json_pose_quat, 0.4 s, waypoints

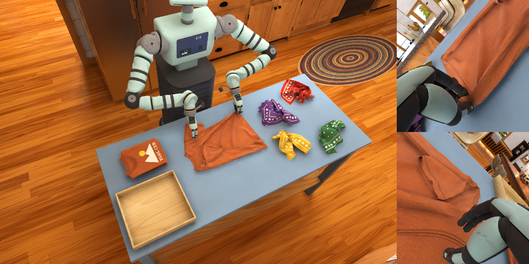R 458 -157 880, 4 -1 -100, 96 -28 4, 38, tips 13 17 104, 18 68 105, 4 68 105. L 409 153 860, 12 0 -99, -99 1 -12, 0, tips 14 -38 101, 18 -49 105, 3 -45 103. Base. Camera 1202 -522 2098, -50 27 -82, 43 90 3
{"right": {"position": [0.458, -0.157, 0.880], "rotation": [0.015, 0.800, 0.599, 0.011], "gripper": 0.038, "thumb": [0.013, 0.017, 0.104], "index": [0.018, 0.068, 0.105], "middle": [0.004, 0.068, 0.105]}, "left": {"position": [0.409, 0.153, 0.860], "rotation": [0.045, -0.704, 0.708, -0.042], "gripper": 0.000, "thumb": [0.014, -0.038, 0.101], "index": [0.018, -0.049, 0.105], "middle": [0.003, -0.045, 0.103]}, "base": [0.000, 0.000, 0.000]}

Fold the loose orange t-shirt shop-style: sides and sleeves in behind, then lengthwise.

{"right": {"position": [0.425, -0.136, 0.882], "rotation": [0.033, 0.810, 0.585, 0.021], "gripper": 0.027, "thumb": [0.013, 0.020, 0.104], "index": [0.018, 0.059, 0.105], "middle": [0.004, 0.061, 0.105]}, "left": {"thumb": [0.016, -0.057, 0.092], "index": [0.017, -0.032, 0.097], "middle": [0.004, -0.041, 0.101]}}
